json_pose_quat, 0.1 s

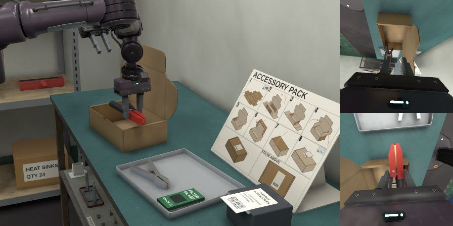R 513 -113 125, 0 0 -100, -100 -1 0, 38. L 561 193 272, 3 -71 -70, 100 1 3, 30. Base. Camera -168 -1370 660, 51 78 -35, 84 -54 1
{"right": {"position": [0.513, -0.113, 0.125], "rotation": [0.002, 0.710, -0.704, 0.000], "gripper": 0.038}, "left": {"position": [0.561, 0.193, 0.272], "rotation": [0.283, 0.654, 0.651, -0.260], "gripper": 0.030}, "base": [0.000, 0.000, 0.000]}

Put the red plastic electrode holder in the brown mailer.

{"right": {"position": [0.511, -0.062, 0.120], "rotation": [0.000, 0.710, -0.704, -0.002], "gripper": 0.000}, "left": {"rotation": [0.283, 0.654, 0.652, -0.259]}}
